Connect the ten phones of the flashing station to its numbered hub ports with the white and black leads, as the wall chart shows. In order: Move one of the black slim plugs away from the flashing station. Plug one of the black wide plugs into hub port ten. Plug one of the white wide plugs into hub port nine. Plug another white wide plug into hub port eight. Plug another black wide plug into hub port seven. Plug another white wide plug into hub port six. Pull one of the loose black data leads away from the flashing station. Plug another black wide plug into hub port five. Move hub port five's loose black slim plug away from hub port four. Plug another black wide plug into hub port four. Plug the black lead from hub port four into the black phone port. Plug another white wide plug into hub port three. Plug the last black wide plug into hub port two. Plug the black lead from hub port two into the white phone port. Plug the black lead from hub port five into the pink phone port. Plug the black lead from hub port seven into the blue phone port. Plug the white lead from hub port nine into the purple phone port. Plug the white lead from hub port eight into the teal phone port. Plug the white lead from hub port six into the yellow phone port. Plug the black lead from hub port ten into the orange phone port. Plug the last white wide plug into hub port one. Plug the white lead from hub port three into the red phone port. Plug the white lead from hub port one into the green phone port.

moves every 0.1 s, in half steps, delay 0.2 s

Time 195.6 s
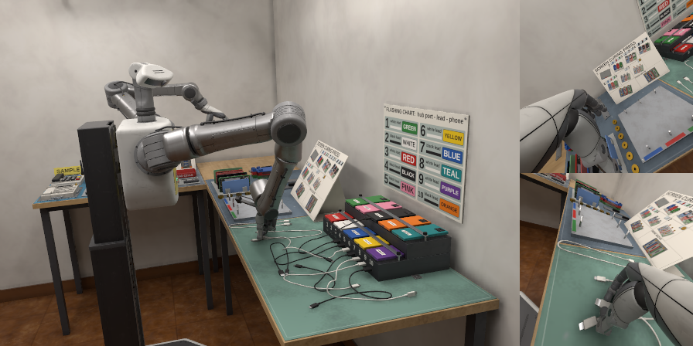C514 R495657630484599498535508593002t517537622i519564623m507547574r489544566e519541555 L448575747500600500403500475104t509510633i525388635m506387635r489387631e337523745

R479490513500508500500t501508497m500500497r500501497
R467492526500512500500
R465498527500512500500e504516536
R474506519502508500500t501508498m500501498r500501498e504526524
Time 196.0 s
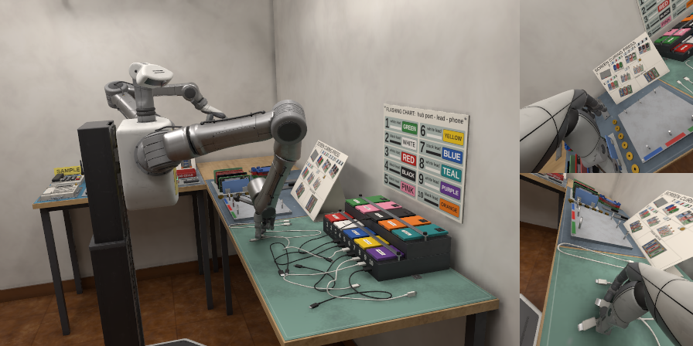C514 R493656632484599498538508592002t517537622i519564623m507547571r489545563e520540558 L448575747500600500403500475104t509510633i525388635m506387635r489387631e337523745

R483506508502506500500e503522512
Re501510504
R498500499
R498500499
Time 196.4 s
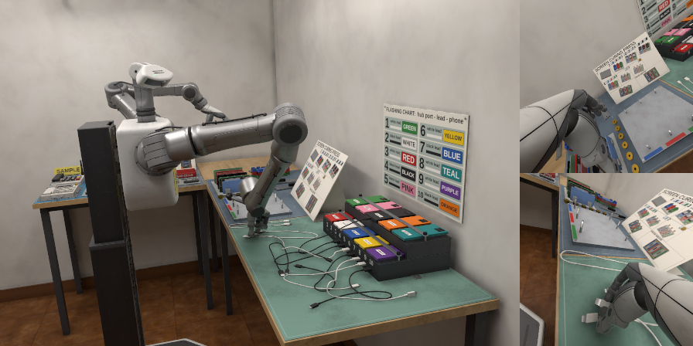C514 R488657637483599499544508589002t517537622i519564623m507548568r489546560e520543563 L448575748500600500403500475104t509510633i525388635m506387635r489387631e337523745

hold
hold
hold
Rt500507497m500501500r500501500
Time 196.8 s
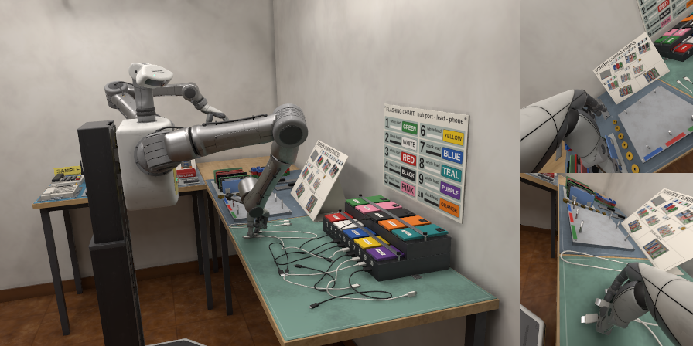C514 R487657637483599500544508589003t517537623i519564624m507548568r489546560e520543564 L448575747500600500403500475104t509510633i525388635m506387635r489387631e337523745

Rt500504499i500496499
Rt500500501i500500501m500499500r500499500
Rt500499500i500501500m500499500r500499500
hold
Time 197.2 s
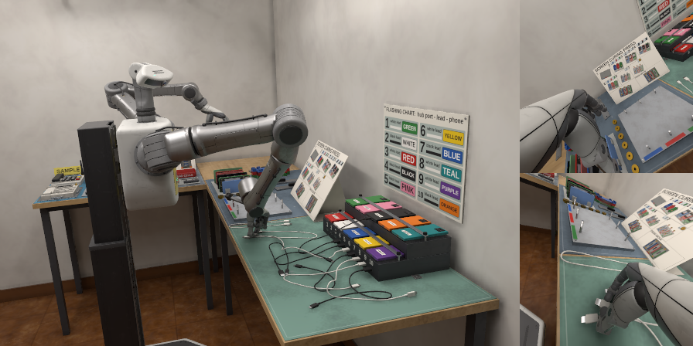C514 R487657637483599500544508589003t517537622i519564624m507548568r489547560e520543563 L448575747500600500403500475104t509510633i525388635m506387635r489387631e337523745

Rt500499499i500501499
Rt500498500i500502500
Rt499494500i499506500m500500501r500500501
Rt499493500i499507500m500499506r500499506
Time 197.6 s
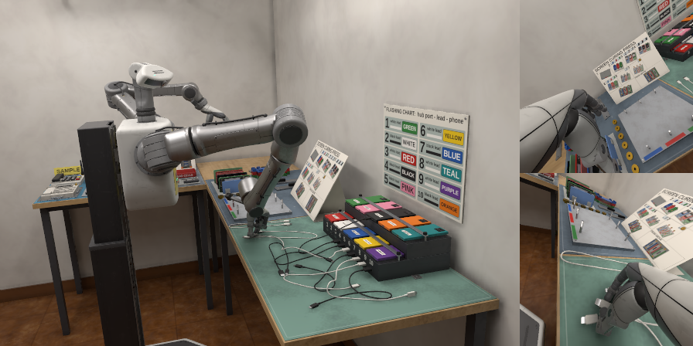C514 R487657637483599500544508589004t517536623i518565624m507547568r489546560e520543563 L448575747500600500403500475104t509510633i525388635m506387635r489387631e337523745

Rt499493500i499506500m500500508r500498508
Ri499504500m499501508r500498508
Ri500501500m499500506r500499505
Rt500499500i500499500r500500503
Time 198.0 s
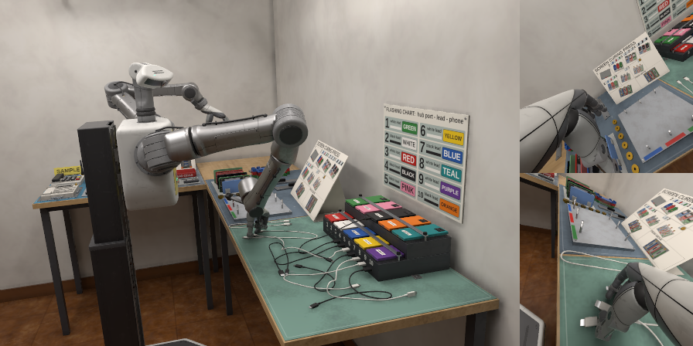C514 R487657637483599500544508589014t516530622i518572624m507547573r489544565e520543563 L448575747500600500403500475104t509510633i525388635m506387635r489387631e337523745

R500496498i500498500m500500502r500500502
R500490498t500501500m500500501
R501474498t500502500i500498500
R505458495t500503500m500500501
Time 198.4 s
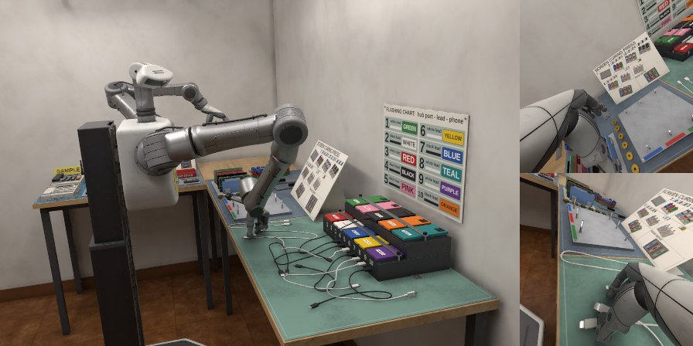C514 R487657637483599500544508589016t516528622i518573624m506547579r489543571e520543563 L448575747500600500403500475104t509510633i525388635m506387635r489387631e337523745

R522456489503496497500
R542466480505492497500
R548478476505492497500
R537486481506494499500
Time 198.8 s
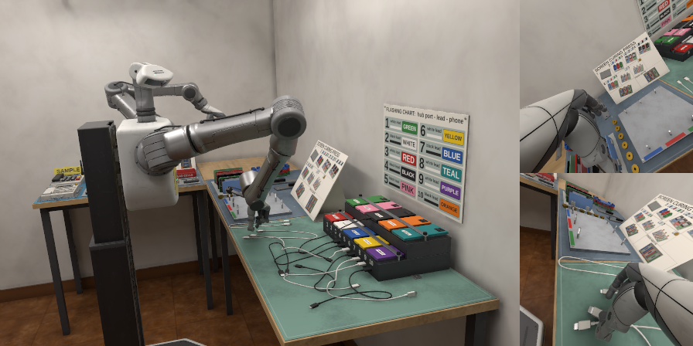C514 R490649636484599500543506590013t516530622i518571624m507547580r489543571e519536560 L448575748500600500403500475104t509510633i525388635m506387635r489387631e337523745

R520492489
R505496497
hold
hold
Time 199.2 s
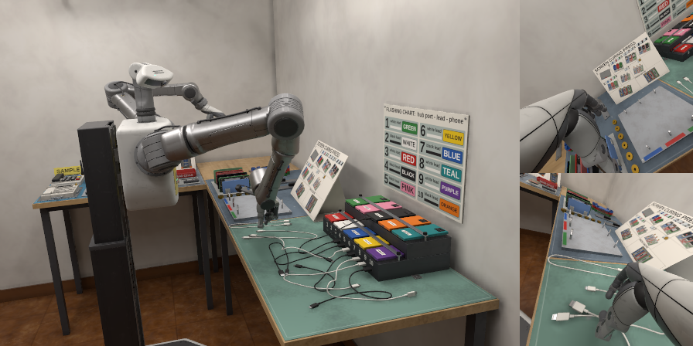C514 R498646632485599503539503592012t516531622i518571624m507547580r489543571e517535549 L448575747500600500403500475104t509510633i525388635m506387635r489387631e337523745

hold
hold
Ri500499500
Rt501504500i501496500
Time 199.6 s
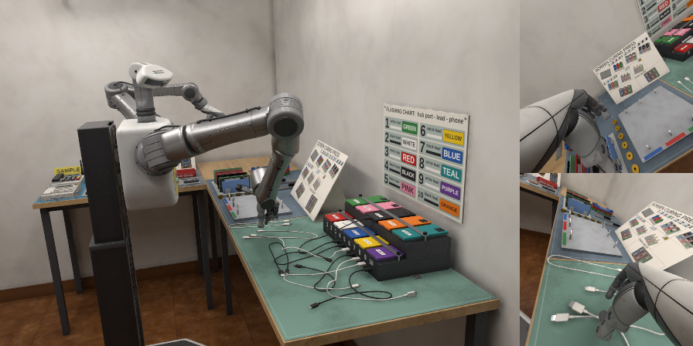C514 R498646633486599503539503592012t516531622i518571624m507547580r489543571e517535549 L448575748500600500403500475104t509510633i525388635m506387635r489387631e337523745

Rt500503499i500497499
Rt500501500i500499500
Rt500501500i500499500
Rt500503500i500496499m500500499r500500499
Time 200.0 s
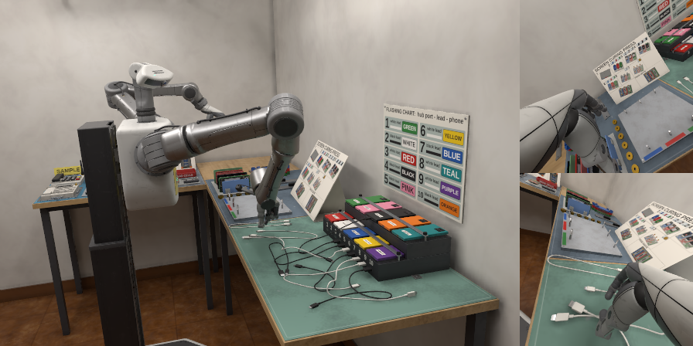C514 R498646633486599503539503592010t517532622i518569624m507547580r489543571e517535549 L448575747500600500403500475104t509510633i525388635m506387635r489387631e337523745

Rt500501500i500499500m500500501r500500501
Rt500501500i500498500m500501500r500501500
Ri500500501m500501501r500500501
Ri500499500
R498500499t500498500i500502500
R489506498498500500500t499496500i499503499
R478512501496498501500
R461522507492498502500i500501500e509504555
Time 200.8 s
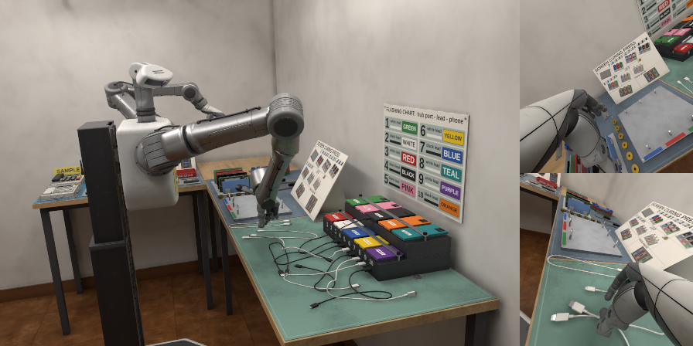C514 R498646633486599503539503592007t517535622i518568624m507547580r489543572e517535549 L448575747500600500403500475104t509510633i525388635m506387635r489387631e337523745

R451534510490496502500e511510571
R461538507492496502500
R478534503495498503500
R491524498
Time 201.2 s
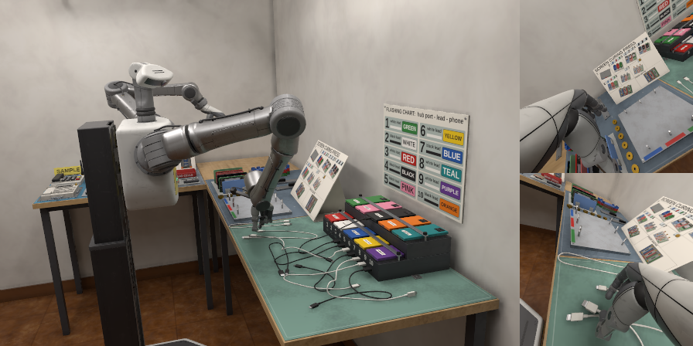C514 R491651634484599498538508592012t516531622i518570624m507547580r489543572e519536559 L448575747500600500403500475104t509510633i525388635m506387635r489387631e337523745

R497516497
hold
hold
hold
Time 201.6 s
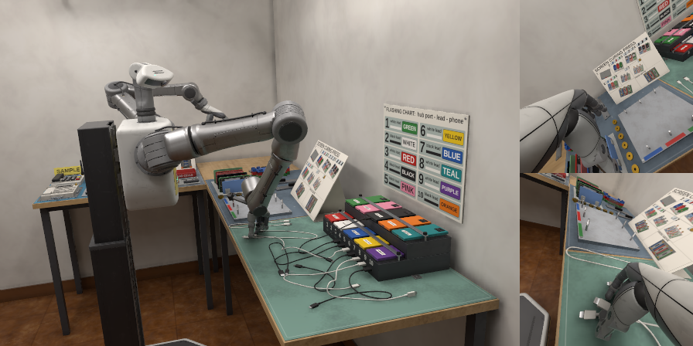C514 R488657634483598495537511592011t517531621i518570623m507547580r489543572e520541563 L448575747500600500403500475104t509510633i525388635m506387635r489387631e337523745

Rt500499501i499501500
Rt500499502
Rt500500501i500499500
Rt500503501i500496501
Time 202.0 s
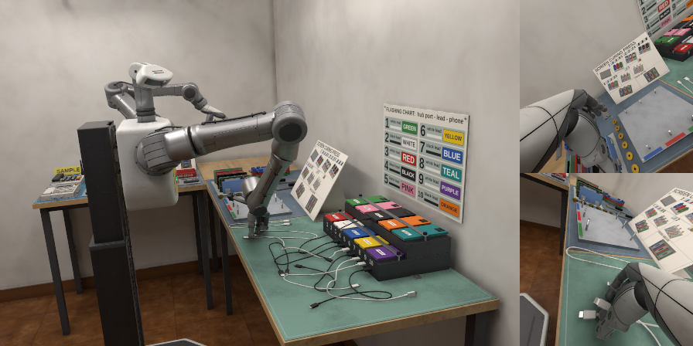C514 R488657635483598495537511592011t517532621i518569623m507547580r489543572e520541563 L448575747500600500403500475104t509510633i525388635m506387635r489387631e337523745

Rt500504501
Ri500495500
Rt501504501i501495500
Rt501504501i501495500
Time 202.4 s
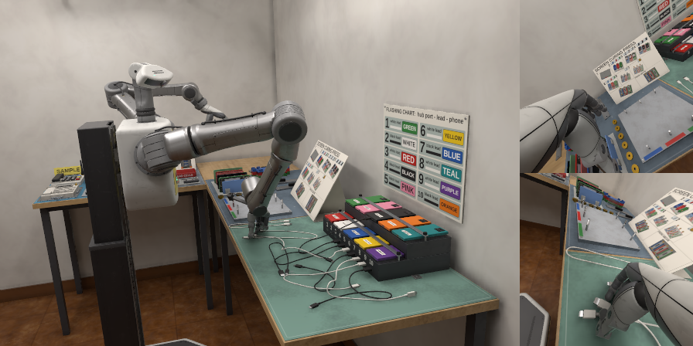C514 R488657635483598495537511592007t517534622i518567624m507547580r489543572e520541563 L448575747500600500403500475104t509510633i525388635m506387635r489387631e337523745

Rt500500501i500498499
Rt500504499i500495498m500500499r500500498
Rt500507498i501492496m500500496r500500497
Rt501508497i502491496r500500497
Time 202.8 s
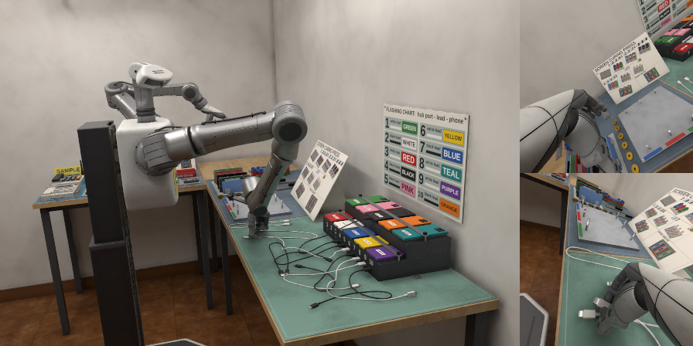C514 R488657635483598495537511592003t517536622i519564624m507547580r489543572e520541563 L448575747500600500403500475104t509510633i525388635m506387635r489387631e337523745

Rt501508498m500500497r500500497
Rt500506499i501494498m500500497r500500497
Rt500505499m500500497r500500497
Rt500505499i500495498m500500497r500500497
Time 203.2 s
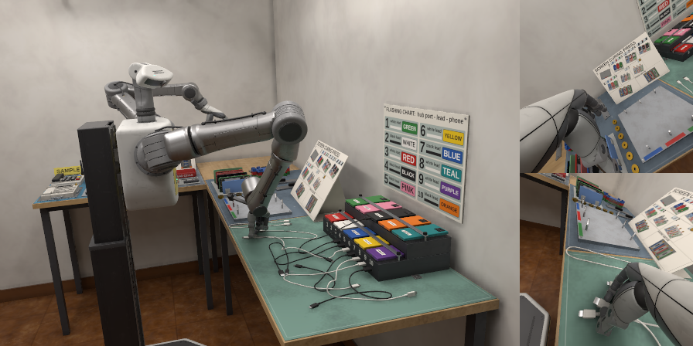C514 R488657634483598495537511592003t517537621i519563623m507547576r489543568e520541563 L448575747500600500403500475104t509510633i525388635m506387635r489387631e337523745

hold
R500494498t500505499r500501499
R499480496
R497460497
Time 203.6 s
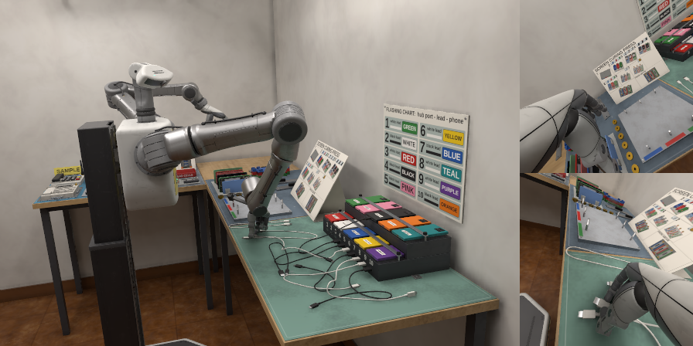C514 R488657635483598495537511592003t517536622i519563624m507547573r489543565e520541563 L448575747500600500403500475104t509510633i525388635m506387635r489387631e337523745

R497448497501496498500t501506498i501495498m500500499r500501499
R499456486502482500500t501507498i501494498m500501498r500501498
R500470475502470500500t501508497m500501497
R501484471502462500500t501508497i501494497r500501498
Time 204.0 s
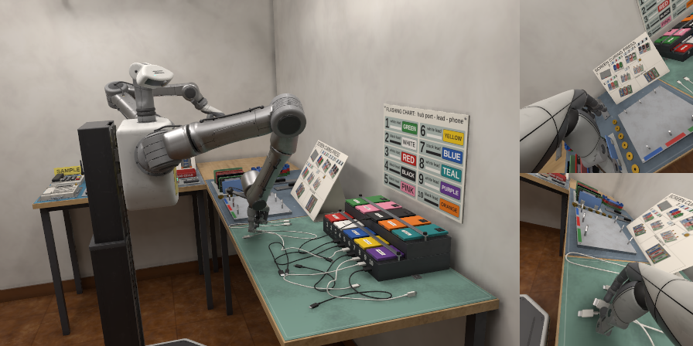C514 R488651634483598495537511592002t517536622i519562623m507547572r489544564e519534561 L448575747500600500403500475104t509510633i525388635m506387635r489387631e337523745

R501494469500458500500
R501500469500458502500
R501502469502458501500t501509497i501495498m500500498r500501499
R502506467502458501500
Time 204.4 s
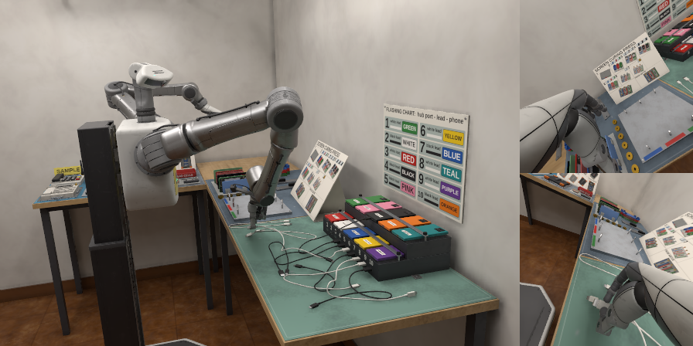C514 R488646629486599492511509599002t517536623i519561622m507548569r489546562e517530553 L448575747500600500403500475104t509510633i525388635m506387635r489387631e337523745

R504512466502458501500
R504516466502458501500
R503518469502460501500
R501524479500474500500
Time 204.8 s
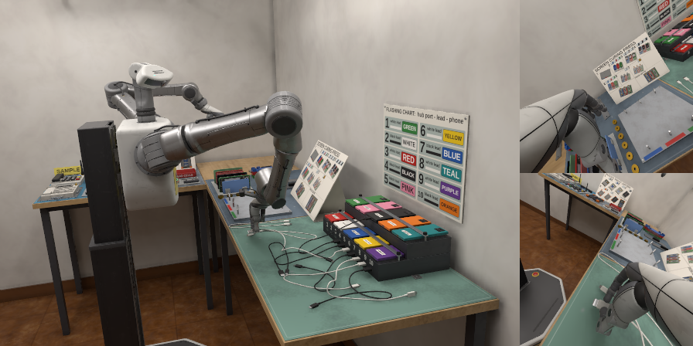C514 R489647622488599490479507598002t517537623i519561622m507548568r489547561e516534545 L448575747500600500403500475104t509510633i525388635m506387635r489387631e337523745

R500528490500488500500
R499518496e504526499
hold
R500500498
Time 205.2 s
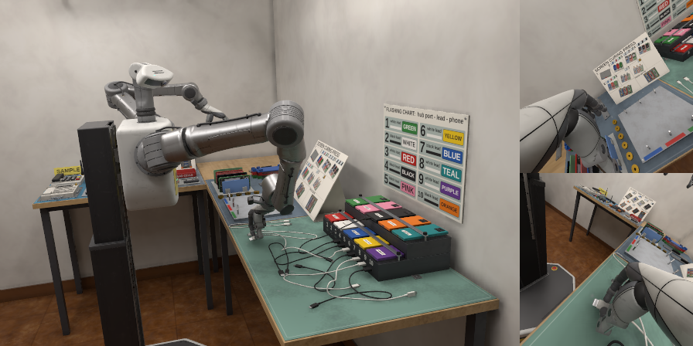C514 R490653618490599489460506591002t517537623i519561622m507548568r489547561e517540543 L448575747500600500403500475104t509510633i525388635m506387635r489387631e337523745

hold
hold
hold
R500506498
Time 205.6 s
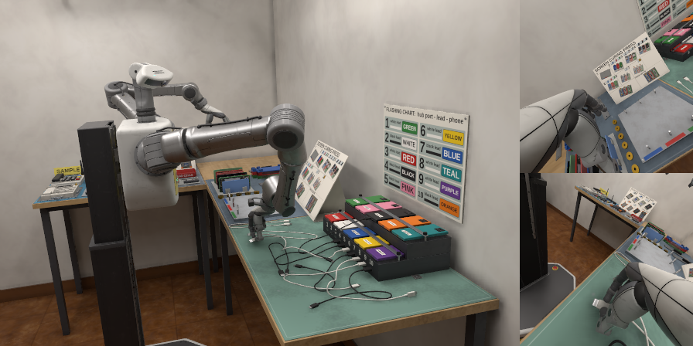C514 R490653618490599489460506591002t517537623i519561622m507548568r489547561e517542542 L448575747500600500403500475104t509510633i525388635m506387635r489387631e337523745

R498512499
R498514499
R500514498
hold
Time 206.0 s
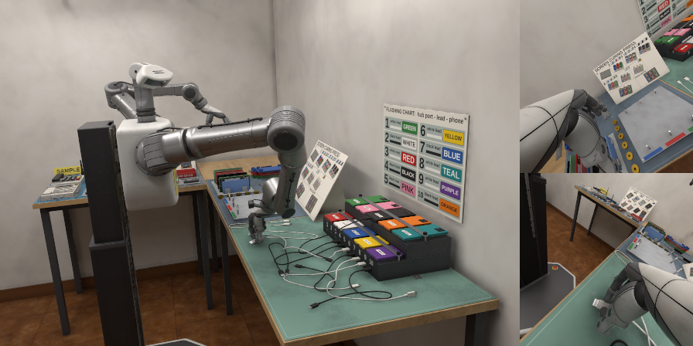C514 R490655618490599489460506591002t517537623i519561622m507548568r489547561e517543542 L448575747500600500403500475104t509510633i525388635m506387635r489387631e337523745

R497502497
hold
hold
hold
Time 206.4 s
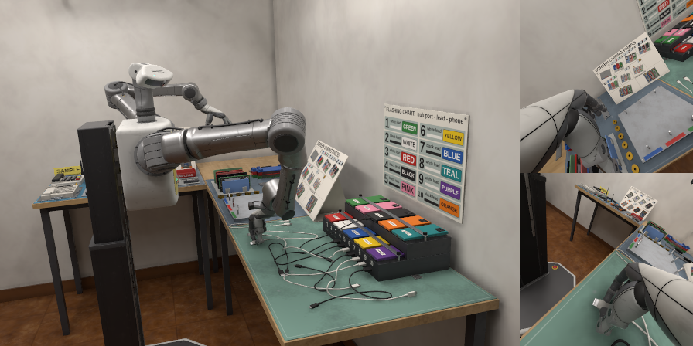C514 R490656618490599489460506591002t517537622i519561622m507548567r489547561e518544543 L448575747500600500403500475104t509510633i525388635m506387635r489387631e337523745

R500498498
hold
hold
hold
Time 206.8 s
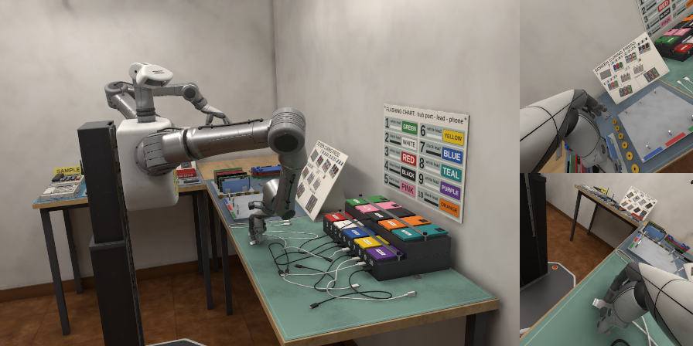C514 R490656618490599489460506591002t517537623i519561622m507548567r489547561e518544543 L448575747500600500403500475104t509510633i525388635m506387635r489387631e337523745

Rt501505498i500497499
Rt500501500i500499500
Rt500499500i500501500
hold
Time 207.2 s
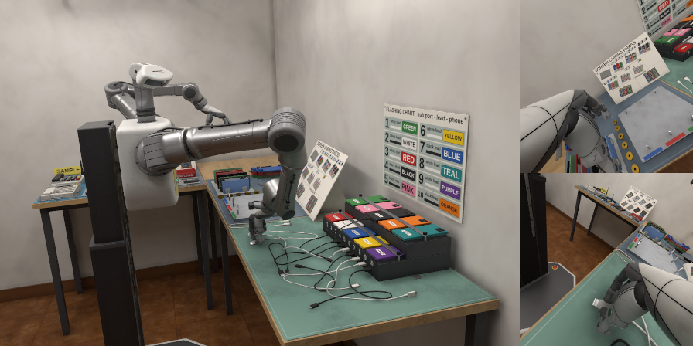C514 R490656618490599489460506591002t517536623i519561622m507548567r489547561e518544543 L448575747500600500403500475104t509510633i525388635m506387635r489387631e337523745

Rt500499500i500501500
Rt500498500i500501500
Rt499496500i499505500
Ri499508500m500499505r500498504
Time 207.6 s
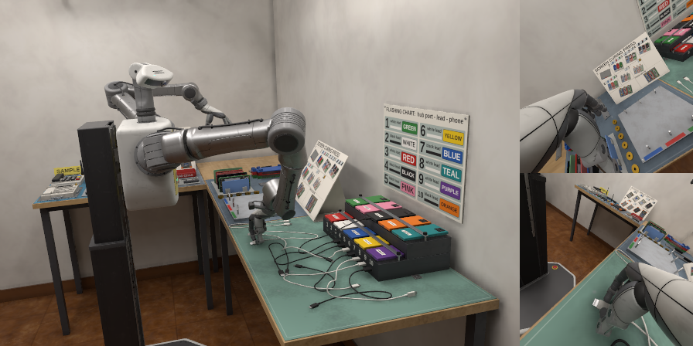C514 R490656618490599489460506591004t517535623i519562622m507548567r489547561e518544543 L448575747500600500403500475104t509510633i525388635m506387635r489387631e337523745

Ri499506501m500498508r500497507
Rm500498508r500497507
Rm500500507r500499506
Rm500501505
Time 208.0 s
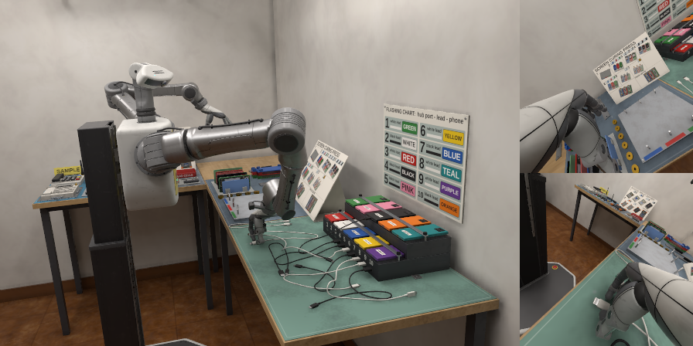C514 R490656618490599489460506591010t517532623i518569623m507547572r489545564e518544543 L448575747500600500403500475104t509510633i525388635m506387635r489387631e337523745

R498498499
R497490497r500500501
R504478499
R520462508502500501500
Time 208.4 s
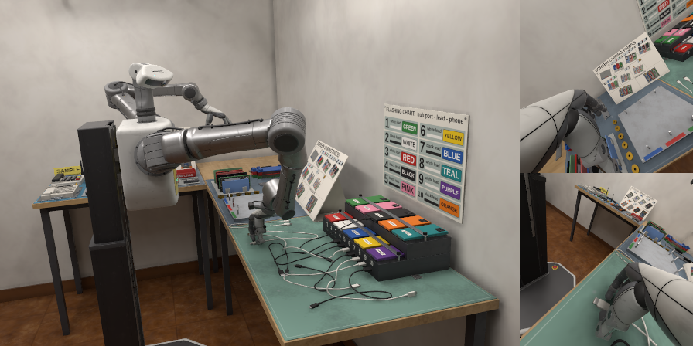C514 R490656618490599489460506591011t516531623i518570623m507547579r489544570e518544543 L448575747500600500403500475104t509510633i525388635m506387635r489387631e337523745

R532456515505500503500r500500501
R536468514505500503500
R529484511504500501500
R515494505
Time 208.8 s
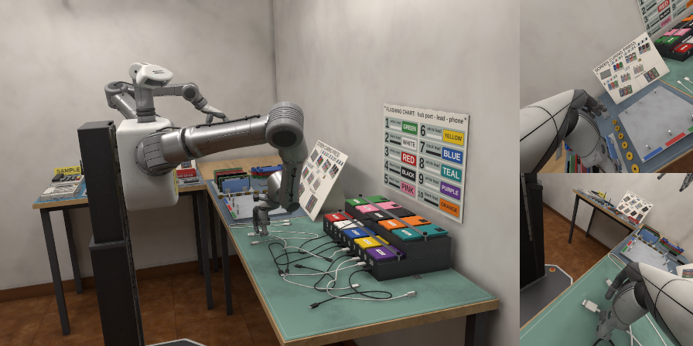C514 R495648620489599491460504591011t516531623i518570623m507547580r489544571e516540541 L448575747500600500403500475104t509510633i525388635m506387635r489387631e337523745

hold
hold
R498498499t501502499i500499500
hold
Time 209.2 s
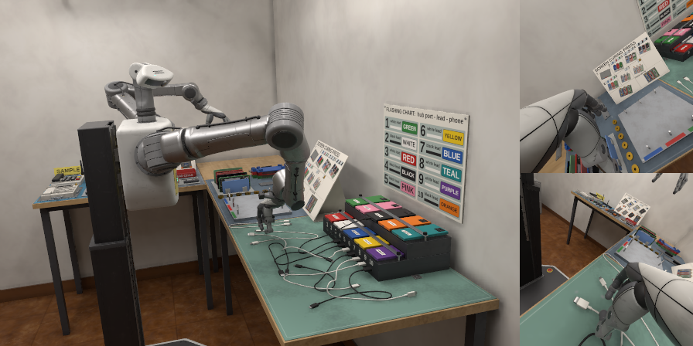C514 R498647622488599492459503591011t516531623i518570623m507547580r489544572e516540540 L448575747500600500403500475104t509510633i525388635m506387635r489387631e337523745

Rt500505499i500497499m500500499r500500499
Rt500502500i500498500m500500501r500499500
Ri500498500
Ri500500501
Ri500499500
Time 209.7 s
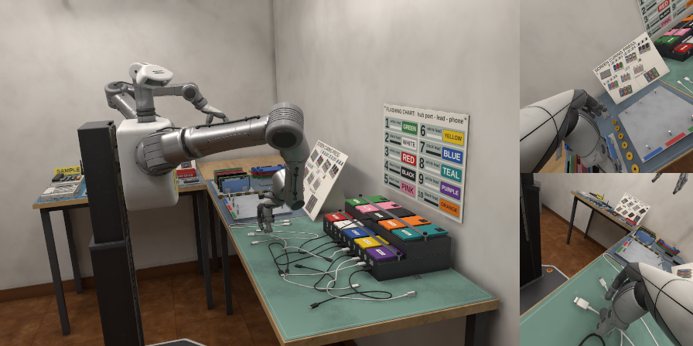C514 R498647622488599492460503591006t517535622i518568623m507547580r489543571e516540540 L448575747500600500403500475104t509510633i525388635m506387635r489387631e337523745

Rr500501500
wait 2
R488510493500504500500
R481524488500508500500
R478538487500508500500
R483544490500508500500
R488536493
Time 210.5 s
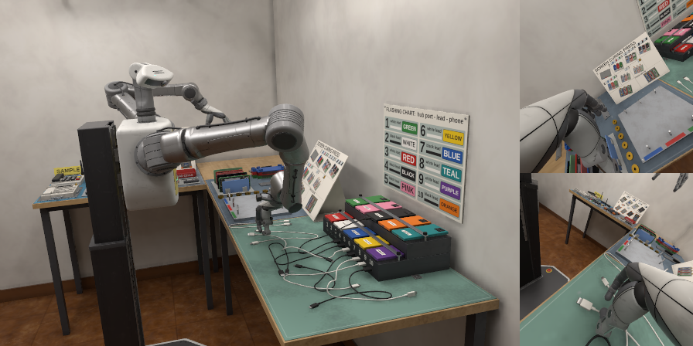C514 R496650621488599492462503593006t517535622i518567624m507547580r489544572e516542539 L448575747500600500403500475104t509510633i525388635m506387635r489387631e337523745

R495520497
R498506499
R500502498
Ri500501501
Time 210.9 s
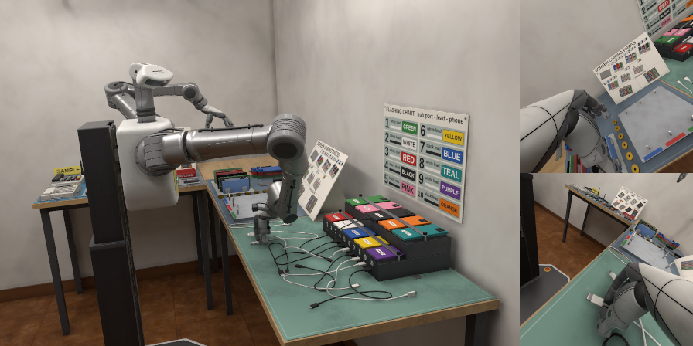C514 R493657620487599492465503594006t517535622i518567623m507547580r489544572e517548539 L448575747500600500403500475104t509510633i525388635m506387635r489387631e337523745

hold
Rt500501500i500500501
Rt501504500i500496501
hold
Rt501504500
Rt501504500i501496500
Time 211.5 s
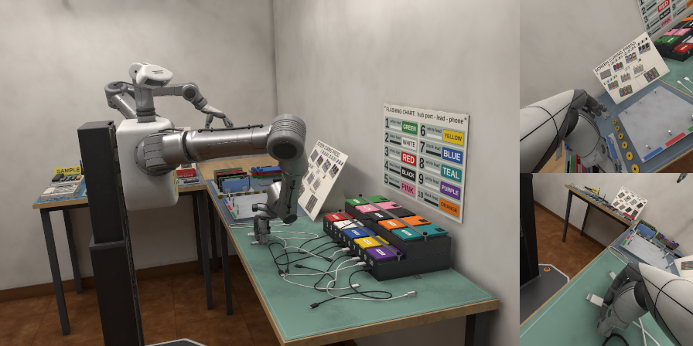C514 R493657620488599493465503594003t517537622i519564623m507547580r489544572e517548539 L448575747500600500403500475104t509510633i525388635m506387635r489387631e337523745

R499502496t501504500i501496500
Rt500504500i500496500
Rt501504500i500496501
Rt500501500i500499500
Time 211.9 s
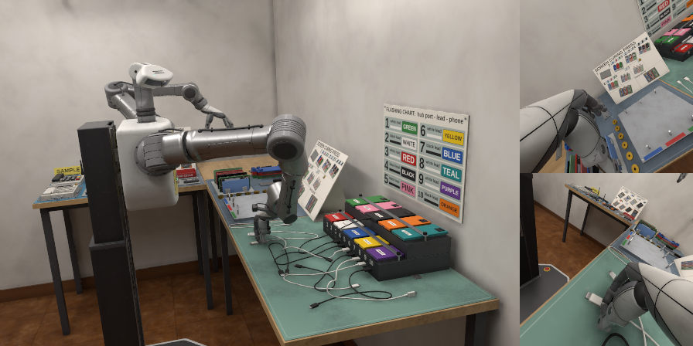C514 R493658620488599493466503594000t518542622i520560623m507547580r489544572e517548539 L448575747500600500403500475104t509510633i525388635m506387635r489387631e337523745

Rt501505498i501496498m500500498r500500498
Rt501506498i501495498m500500496r500500497
Rr500500497
Rm500500497r500500497
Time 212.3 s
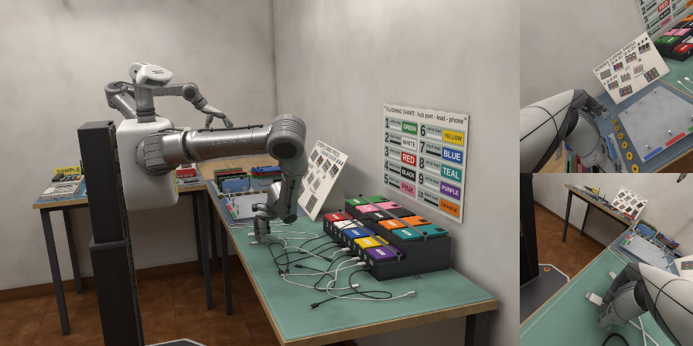C514 R493658620488599493466503594000t518543622i520559623m507547579r489544571e517548539 L448575747500600500403500475104t509510633i525388635m506387635r489387631e337523745

Rm500500497r500500497
Rm500500497r500500497
R499492496
R497480497
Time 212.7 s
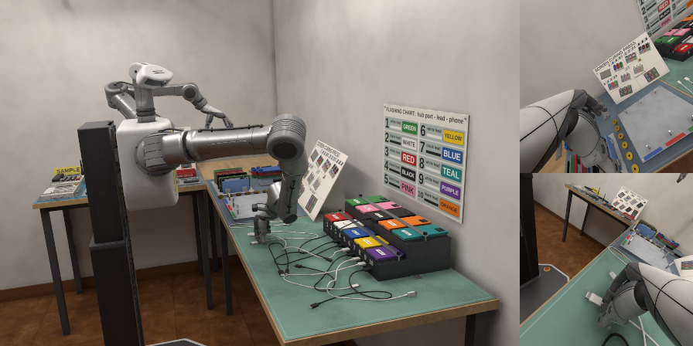C514 R493658620488599493466503594000t518543622i520558623m507547575r489544567e517548539 L448575747500600500403500475104t509510633i525388635m506387635r489387631e337523745

R498464499
R501452498500492500500t500505498i500495498m500500499r500501499
R515454494500468500500t501506497i501494497m500501498
R531462491500440500500t501507497m500501497r500501498
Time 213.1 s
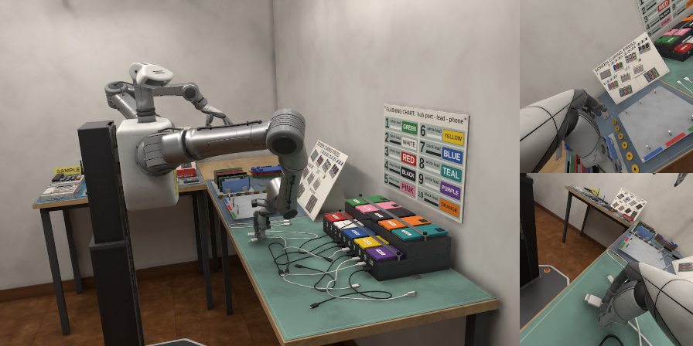C514 R493652619488599492465503594000t518544622i520558624m507547573r489544565e517545539 L448575747500600500403500475104t509510633i525388635m506387635r489387631e337523745

R541476490500424502500t501508497i501493497r500501498
R542492488500418502500t501509497m500500497r500501497
R542500486498414500500
R542500486498412500500
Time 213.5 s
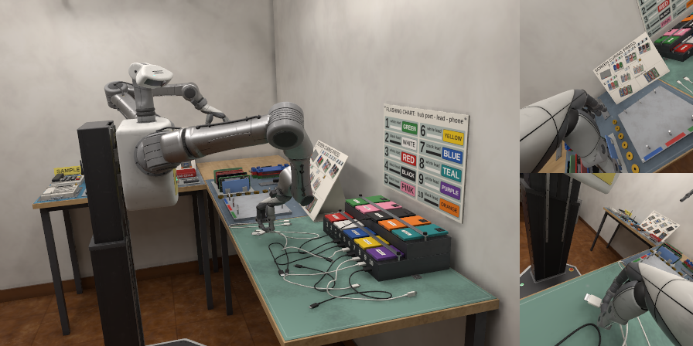C514 R500646618492599489428502569000t518543623i519557624m507548570r489545563e517540542 L448575747500600500403500475104t509510633i525388635m506387635r489387631e337523745

R540498488498414500500t501509496i502492496m500501499r500501499
R540498488498414500500
R542500486498414499500
R542500486498414499500
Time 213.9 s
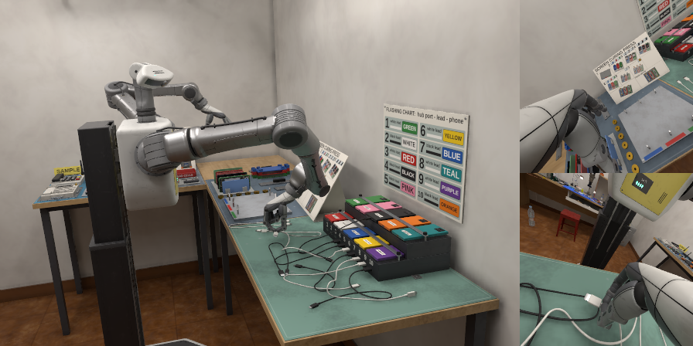C514 R510646615500599487401502512000t518544623i520557624m507549568r489546561e520543556 L448575747500600500403500475104t509510633i525388635m506387635r489387631e337523745

R542498486498414499500e497490575
R542498486498414499500
R541498484498412499500
R541500484498412499500
